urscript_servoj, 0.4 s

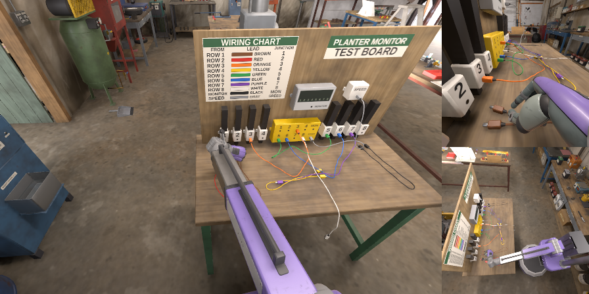R joints -4 78 212 -51 -72 143, 810 -101 912, 56 -21 -80, -37 -93 -2, 0, tips 16 41 119, 17 59 122, 6 36 85, -8 31 77, -18 32 69. Torso joints 705. Base. Camera 39 155 1692, 72 -14 -67, -19 -98 0
servoj([-0.0709, 1.3683, 0.212, -0.8867, -1.2642, 2.4909])
rq_move(255)
set_thumb([0.016, 0.041, 0.119])
set_index([0.017, 0.059, 0.122])
set_middle([0.006, 0.036, 0.085])
set_ring([-0.008, 0.031, 0.077])
set_little([-0.018, 0.032, 0.069])
set_torso([0.705])
set_base([0.000, 0.000, 0.0000])

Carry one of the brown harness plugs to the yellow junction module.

servoj([-0.0706, 1.3640, 0.212, -0.8861, -1.2596, 2.4936])
set_thumb([0.015, 0.036, 0.122])
set_index([0.015, 0.066, 0.123])
set_middle([0.006, 0.037, 0.087])
set_ring([-0.009, 0.031, 0.078])
set_little([-0.018, 0.032, 0.071])
